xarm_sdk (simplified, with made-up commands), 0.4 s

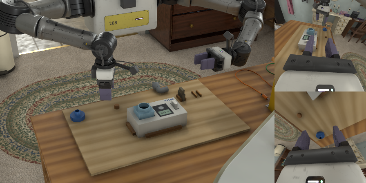R 505 -239 148, 0 0 -100, 91 -42 0, 69. L 520 124 194, 1 -100 1, -100 -1 0, 36. Base. Camera 1638 -592 883, -78 32 -53, 38 92 0
right.set_servo_cartesian([504.5, -238.9, 148.1, -180.0, -0.3, 65.0])
right.set_gripper_position(627)
left.set_servo_cartesian([520.4, 124.2, 194.5, -12.5, -89.2, 103.1])
left.set_gripper_position(322)
base.move(0.0, 0.0, 0.0)

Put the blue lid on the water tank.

right.set_servo_cartesian([455.8, -309.1, 108.7, -180.0, 0.0, 103.7])
left.set_servo_cartesian([520.4, 124.1, 194.4, -18.0, -89.2, 108.6])
base.move(-0.1, 0.0, 0.0)
